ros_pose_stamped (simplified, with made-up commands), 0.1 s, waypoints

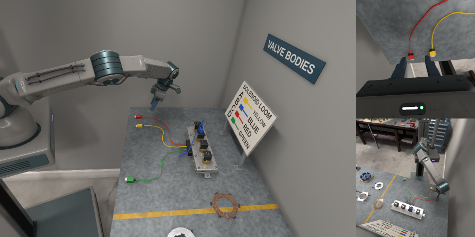R 646 72 104, -33 17 -93, -39 -92 -3, 44. Base. Camera 315 -763 684, 41 69 -59, 88 -46 8
pose: {position: {x: 0.6462, y: 0.0720, z: 0.1044}, orientation: {x: -0.962, y: 0.195, z: 0.183, w: 0.051}}
gripper: {position: 0.0438}
base: {forward: 0.0000, left: 0.0000, turn_left: 0.000}

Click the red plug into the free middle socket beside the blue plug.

pose: {position: {x: 0.6269, y: 0.1063, z: 0.0738}, orientation: {x: -0.938, y: 0.194, z: 0.279, w: 0.069}}
